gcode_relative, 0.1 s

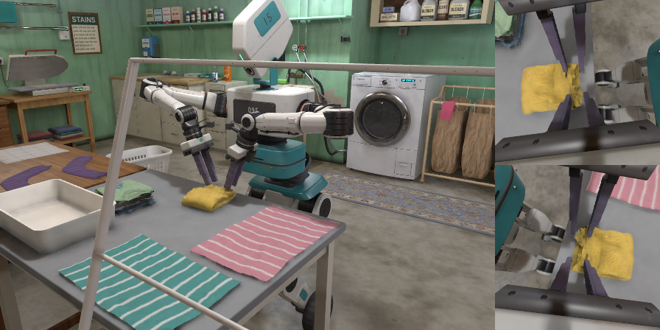R 333 -56 52, -7 37 -93, 99 14 -2, 30. L 320 30 53, 4 -38 -93, -99 -15 2, 30. Base. Camera 1339 941 553, -74 -60 -30, -63 78 -1

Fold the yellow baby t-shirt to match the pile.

T1 G91 G1 X-3.3 Y-3.0 Z5.9
T2 G91 G1 X-3.4 Y1.7 Z5.4 A0.3 B0.3 C0.0 S30.1
